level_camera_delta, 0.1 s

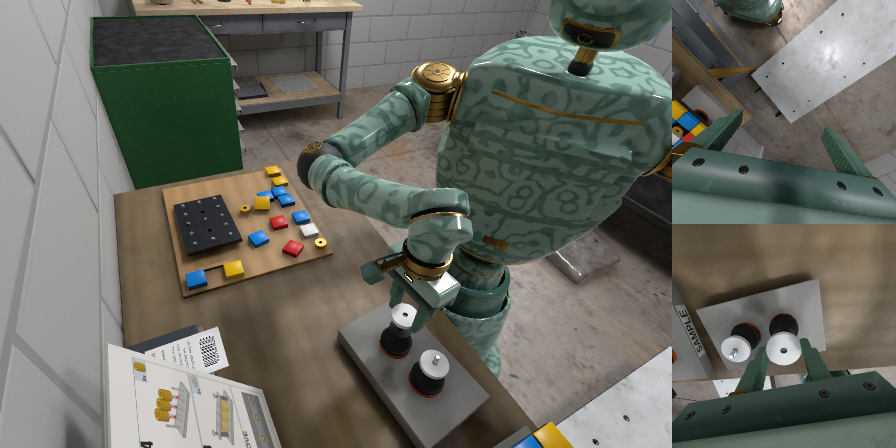R 155 497 344, 1 100 0, -55 1 83, 44. L 612 368 142, 0 100 0, 92 0 -40, 110. Base. Camera 625, 5 67 74, 100 -7 0

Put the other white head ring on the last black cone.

R500509501500500500490 L500500500 B500500500
